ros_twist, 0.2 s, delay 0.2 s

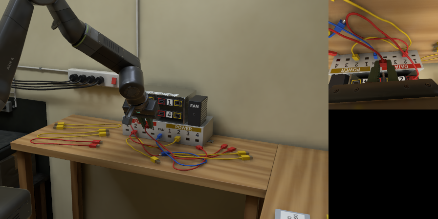R 517 -377 84, 63 -7 -77, 12 99 0, 16. Camera -706 -683 494, 94 19 -27, 20 -98 2

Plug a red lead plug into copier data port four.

twist: {linear: {x: 0.056, y: -0.008, z: -0.095}, angular: {x: 0.00, y: 0.00, z: 0.00}}
gripper: {position: 0.000}
